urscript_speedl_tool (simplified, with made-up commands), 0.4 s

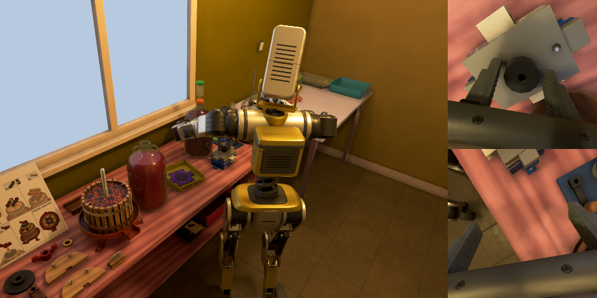R 215 819 1605, -37 90 -24, -55 0 83, 103. L 63 900 1506, 1 100 -7, -99 0 -16, 49. Base. Camera 999, 3 52 86, 100 -7 0

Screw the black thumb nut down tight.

right: speedl(in_tool([0.000, 0.000, 0.000, 0.00, 0.00, 0.00]), a=5)
right: rq_move(15)
left: speedl(in_tool([-0.001, -0.002, 0.001, 0.15, 0.00, -2.07]), a=5)
left: rq_move(140)
set_base([0.000, 0.000, 0.000])
